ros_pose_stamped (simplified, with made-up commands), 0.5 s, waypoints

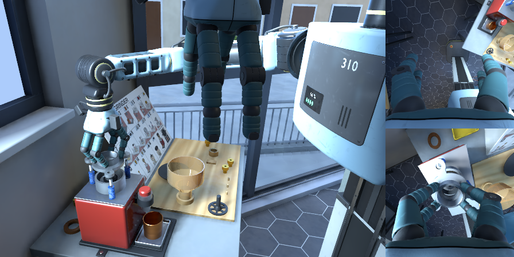R 561 -202 241, -2 0 -100, -66 -75 1, 34, tips 20 -25 129, 19 26 130, -19 26 130, -19 -24 130. L 383 153 506, 0 0 -100, 0 -100 0, 112, tips 19 66 131, 19 -66 131, -19 -66 131, -19 66 131. Base. Camera 460 435 605, -17 -89 -42, -99 17 3
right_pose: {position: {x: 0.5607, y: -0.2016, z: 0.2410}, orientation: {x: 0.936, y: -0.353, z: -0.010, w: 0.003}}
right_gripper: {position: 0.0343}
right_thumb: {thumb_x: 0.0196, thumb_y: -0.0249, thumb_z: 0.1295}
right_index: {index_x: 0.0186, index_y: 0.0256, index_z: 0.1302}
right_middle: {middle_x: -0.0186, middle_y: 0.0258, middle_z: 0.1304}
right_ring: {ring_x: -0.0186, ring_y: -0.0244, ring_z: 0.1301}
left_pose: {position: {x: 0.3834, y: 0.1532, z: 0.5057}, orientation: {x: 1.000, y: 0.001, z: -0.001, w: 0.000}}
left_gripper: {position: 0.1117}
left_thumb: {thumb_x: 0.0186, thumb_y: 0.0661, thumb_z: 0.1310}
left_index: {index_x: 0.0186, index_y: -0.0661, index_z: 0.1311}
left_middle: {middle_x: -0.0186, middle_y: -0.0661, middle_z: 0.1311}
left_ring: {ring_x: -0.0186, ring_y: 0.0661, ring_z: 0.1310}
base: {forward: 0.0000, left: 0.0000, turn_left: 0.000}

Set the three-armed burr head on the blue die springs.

right_pose: {position: {x: 0.5611, y: -0.2012, z: 0.2354}, orientation: {x: 0.936, y: -0.353, z: -0.007, w: 0.000}}
right_gripper: {position: 0.0196}
right_thumb: {thumb_x: 0.0189, thumb_y: 0.0036, thumb_z: 0.1168}
right_index: {index_x: 0.0196, index_y: -0.0174, index_z: 0.1052}
right_middle: {middle_x: -0.0176, middle_y: -0.0182, middle_z: 0.1044}
right_ring: {ring_x: -0.0176, ring_y: 0.0166, ring_z: 0.1061}
left_pose: {position: {x: 0.3827, y: 0.1521, z: 0.5061}, orientation: {x: 1.000, y: 0.001, z: 0.000, w: 0.000}}
base: {forward: -0.0001, left: 0.0000, turn_left: 0.000}
